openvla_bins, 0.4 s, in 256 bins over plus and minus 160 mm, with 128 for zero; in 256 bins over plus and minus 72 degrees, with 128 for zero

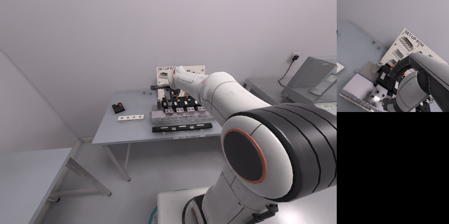R 4 -69 780, -1 68 74, -10 -73 67, 68, tips 21 21 176, 34 110 178, 9 111 178, -14 57 93, -30 56 84. Base. Head -6 42. Camera 1457, 0 -74 -67

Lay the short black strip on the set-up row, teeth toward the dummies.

147 144 112 133 127 129 127 128 128 128 128 128 128 128 128 128 128 128 128 128 128 128 128 128 128 128 128
